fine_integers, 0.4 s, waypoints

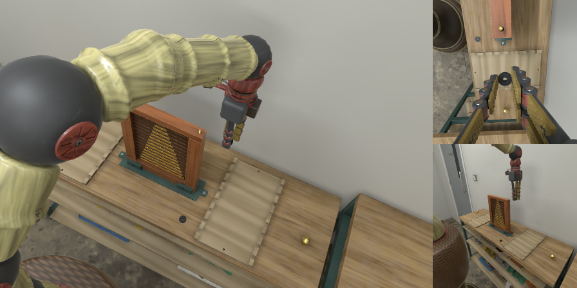R 585 -169 366, 1 0 -100, 100 1 1, 22. Base. Camera 72 -278 1103, 54 15 -83, 42 -90 12
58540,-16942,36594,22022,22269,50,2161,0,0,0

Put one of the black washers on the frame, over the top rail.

58169,-10096,38487,22194,22250,32,0,10,-49,4
